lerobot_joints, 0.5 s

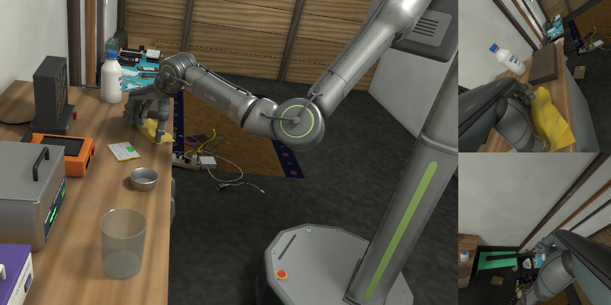R joints 132 14 22 15 -114 20, 673 -23 1725, 0 0 -100, 100 0 0, 114, tips 18 -13 147, 25 124 148, 5 125 149, -15 125 145, -33 123 122. L joints 11 33 89 41 -63 -24, 620 459 818, 3 10 -99, -92 39 1, 90, tips 18 -3 148, 25 -113 149, 5 -108 149, -15 -108 145, -33 -111 128. Torso joints 841. Camera -11 1275 1365, 36 -79 -50, -85 -49 17
{"right_j1.pos": 132.1, "right_j2.pos": 14.0, "right_j3.pos": 21.8, "right_j4.pos": 15.1, "right_j5.pos": -114.0, "right_j6.pos": 20.1, "right_grip.pos": 100, "right_thumb_x.pos": 17.7, "right_thumb_y.pos": -12.7, "right_thumb_z.pos": 147.0, "right_index_x.pos": 25.1, "right_index_y.pos": 124.1, "right_index_z.pos": 148.4, "right_middle_x.pos": 4.7, "right_middle_y.pos": 124.7, "right_middle_z.pos": 149.1, "right_ring_x.pos": -14.9, "right_ring_y.pos": 125.1, "right_ring_z.pos": 144.7, "right_little_x.pos": -33.4, "right_little_y.pos": 123.0, "right_little_z.pos": 122.4, "left_j1.pos": 11.0, "left_j2.pos": 32.6, "left_j3.pos": 88.6, "left_j4.pos": 41.0, "left_j5.pos": -63.0, "left_j6.pos": -23.6, "left_grip.pos": 78, "left_thumb_x.pos": 17.7, "left_thumb_y.pos": -3.3, "left_thumb_z.pos": 147.6, "left_index_x.pos": 24.9, "left_index_y.pos": -113.4, "left_index_z.pos": 148.7, "left_middle_x.pos": 4.6, "left_middle_y.pos": -107.9, "left_middle_z.pos": 149.0, "left_ring_x.pos": -15.3, "left_ring_y.pos": -108.5, "left_ring_z.pos": 145.0, "left_little_x.pos": -33.0, "left_little_y.pos": -110.6, "left_little_z.pos": 128.4, "t1.pos": 840.9}

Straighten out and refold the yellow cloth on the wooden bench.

{"right_j1.pos": 132.4, "right_j2.pos": 14.0, "right_j3.pos": 21.1, "right_j4.pos": 15.1, "right_j5.pos": -113.6, "right_j6.pos": 20.0, "right_grip.pos": 100, "right_thumb_x.pos": 17.7, "right_thumb_y.pos": -12.6, "right_thumb_z.pos": 147.0, "right_index_x.pos": 25.1, "right_index_y.pos": 124.1, "right_index_z.pos": 148.4, "right_middle_x.pos": 4.7, "right_middle_y.pos": 124.6, "right_middle_z.pos": 149.1, "right_ring_x.pos": -14.9, "right_ring_y.pos": 125.1, "right_ring_z.pos": 144.7, "right_little_x.pos": -33.4, "right_little_y.pos": 122.9, "right_little_z.pos": 122.4, "left_j1.pos": 10.8, "left_j2.pos": 32.5, "left_j3.pos": 88.3, "left_j4.pos": 41.0, "left_j5.pos": -62.4, "left_j6.pos": -24.0, "left_grip.pos": 74, "left_thumb_x.pos": 17.8, "left_thumb_y.pos": -3.4, "left_thumb_z.pos": 147.7, "left_index_x.pos": 25.2, "left_index_y.pos": -103.4, "left_index_z.pos": 149.7, "left_middle_x.pos": 4.7, "left_middle_y.pos": -108.1, "left_middle_z.pos": 149.0, "left_ring_x.pos": -15.2, "left_ring_y.pos": -108.7, "left_ring_z.pos": 145.0, "left_little_x.pos": -33.0, "left_little_y.pos": -110.6, "left_little_z.pos": 128.4, "t1.pos": 840.6}
